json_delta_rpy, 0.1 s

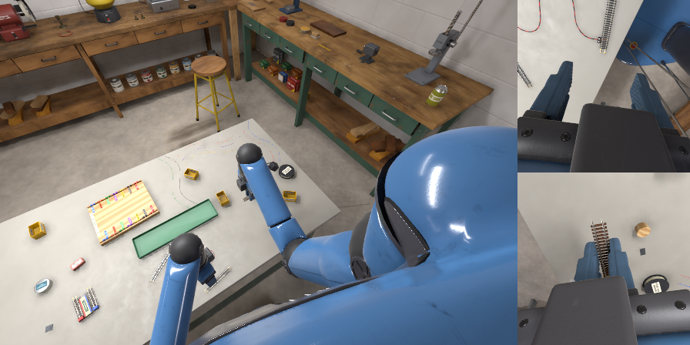R 498 -242 196, 0 0 -100, 100 3 0, 15. L 338 18 168, 0 0 -100, -97 -24 0, 69. Base. Camera 94 -38 934, 52 -31 -80, -51 -86 0

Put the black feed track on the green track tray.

{"right": {"position": {"x": -0.1, "y": -0.1, "z": -12.5}, "grip": 0.10}, "left": {"position": {"x": 0.0, "y": 0.0, "z": -12.3}}}
